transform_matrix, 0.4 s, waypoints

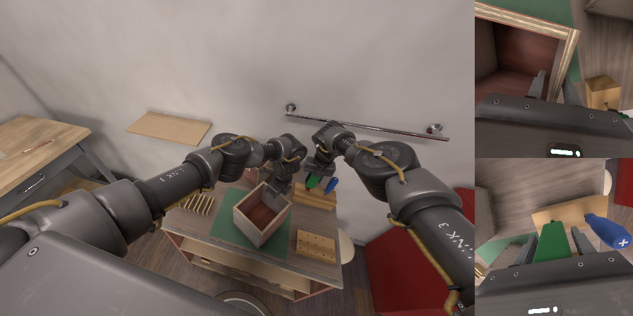R 677 -153 166, 1 1 -100, 2 -100 -1, 66. L 561 -12 128, -3 2 -100, 88 -48 -4, 34. Base. Camera 127 24 806, 66 21 -73, 30 -95 0
right matrix: 1.000 0.015 0.013 0.677 0.015 -1.000 0.010 -0.153 0.013 -0.010 -1.000 0.166; gripper: 0.066
left matrix: 0.483 0.875 -0.030 0.561 0.876 -0.483 0.020 -0.012 0.003 -0.036 -0.999 0.128; gripper: 0.034
base: 0.000 0.000 0.000

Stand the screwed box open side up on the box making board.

right matrix: 1.000 0.015 0.007 0.666 0.015 -1.000 0.008 -0.153 0.007 -0.008 -1.000 0.264
left matrix: 0.483 0.875 -0.026 0.548 0.876 -0.482 0.018 0.009 0.003 -0.031 -1.000 0.211
